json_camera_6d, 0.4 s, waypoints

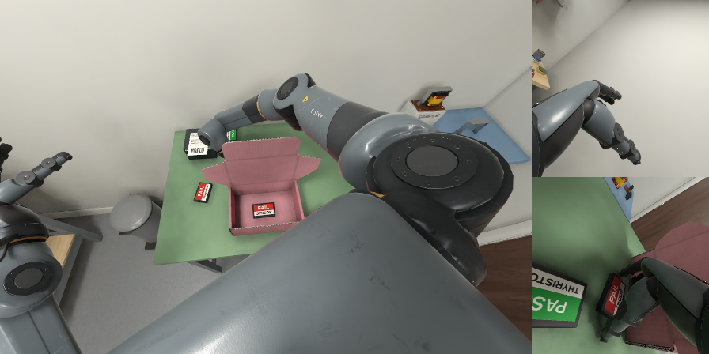R -71 6 771, 1 79 62, 99 7 -11, 71, tips 17 -13 122, 29 105 124, 6 43 75, -13 40 67. L -416 -48 338, 19 -89 41, 96 26 13, 96, tips 17 13 122, 29 -106 123, 6 -107 125, -18 -107 121. Base. Head -33 60. Camera 690, 0 -50 -87
{"right": {"position": [-0.071, 0.006, 0.771], "rotation": [0.127, -0.615, 0.778, 0.992, 0.069, -0.108], "gripper": 0.071, "thumb": [0.017, -0.013, 0.122], "index": [0.029, 0.105, 0.124], "middle": [0.006, 0.043, 0.075], "ring": [-0.013, 0.040, 0.067]}, "left": {"position": [-0.416, -0.048, 0.338], "rotation": [0.225, -0.364, -0.904, 0.956, 0.262, 0.133], "gripper": 0.096, "thumb": [0.017, 0.013, 0.122], "index": [0.029, -0.106, 0.123], "middle": [0.006, -0.107, 0.125], "ring": [-0.018, -0.107, 0.121]}, "base": [0.000, 0.000, 0.000], "head": [-0.582, 1.046]}

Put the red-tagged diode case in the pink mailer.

{"right": {"position": [-0.072, 0.006, 0.771], "rotation": [0.127, -0.618, 0.776, 0.992, 0.070, -0.106], "gripper": 0.062, "thumb": [0.017, -0.005, 0.124], "index": [0.028, 0.097, 0.125], "middle": [0.006, 0.043, 0.075], "ring": [-0.013, 0.040, 0.066]}, "left": {"position": [-0.416, -0.048, 0.338], "rotation": [0.226, -0.364, -0.904, 0.956, 0.262, 0.133], "gripper": 0.096, "thumb": [0.017, 0.013, 0.122], "index": [0.029, -0.106, 0.124], "middle": [0.006, -0.107, 0.125], "ring": [-0.018, -0.107, 0.121]}, "base": [0.000, 0.000, 0.000], "head": [-0.582, 1.046]}
